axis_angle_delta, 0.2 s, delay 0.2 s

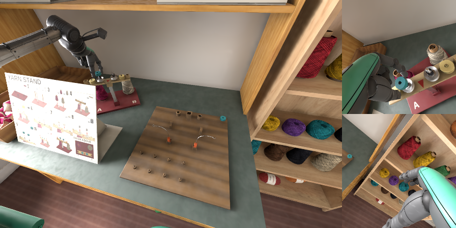R 352 -371 435, 0 1 -100, 100 0 0, 96, tips 15 -12 123, 21 106 124, 4 106 125, -13 107 122, -28 104 102. L 618 477 217, 1 -1 -100, -85 -53 0, 7, tips -2 -33 125, 31 -65 125, 7 -45 70, -10 -42 63, -22 -41 56. Base. Head 12 39. Camera 126 18 508, 70 17 -70, 21 -98 -2

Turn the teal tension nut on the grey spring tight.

right position: 0.0 0.0 0.0; thumb: 0.0 0.0 0.0; index: 0.0 0.0 0.0; ring: 0.0 0.0 0.0
left position: 0.0 0.0 0.0; gripper: 1.5; thumb: 1.7 0.4 -0.1; index: -1.6 -0.3 -0.1; middle: 0.0 0.0 0.0; ring: 0.0 0.0 0.0; little: 0.1 0.0 -0.1
base: 0.0 0.0 0.0
head: 0.1 0.0
